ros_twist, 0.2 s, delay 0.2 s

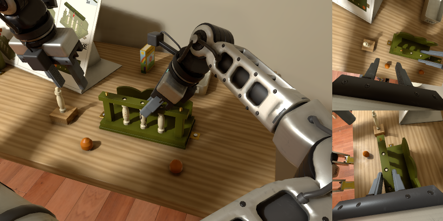R 435 -49 87, -12 56 -82, 98 21 0, 26. L 354 91 151, 31 -4 -95, 22 -97 12, 45. Base. Camera 24 -313 471, 68 37 -63, 49 -87 2

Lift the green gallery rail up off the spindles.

right_twist: {linear: {x: 0.003, y: -0.001, z: 0.034}, angular: {x: 0.00, y: 0.00, z: 0.00}}
right_gripper: {position: 0.001}
left_twist: {linear: {x: 0.000, y: 0.000, z: 0.000}, angular: {x: 0.00, y: 0.00, z: 0.00}}
left_gripper: {position: 0.045}
cmd_vel: {linear: {x: 0.000, y: 0.000}, angular: {z: 0.00}}
